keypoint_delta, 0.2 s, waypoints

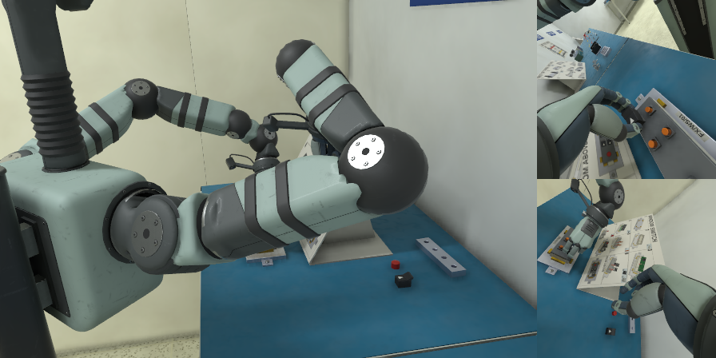R 89 285 769, 0 100 1, 29 -1 96, 8, tips 12 25 105, 13 54 105, 5 36 62, -8 34 55. L -29 448 916, 0 100 0, -13 0 99, 21, tips 13 -22 104, 20 -56 105, 5 -55 105, -8 -37 46. Base. Camera 517, -2 35 94, 100 6 0

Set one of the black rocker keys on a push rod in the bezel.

R499500501502500503499500494t500499499i499501500m500500500r500500500 L501506501500500485497499512t501486496i499507498m500507497r500500500 B500500501
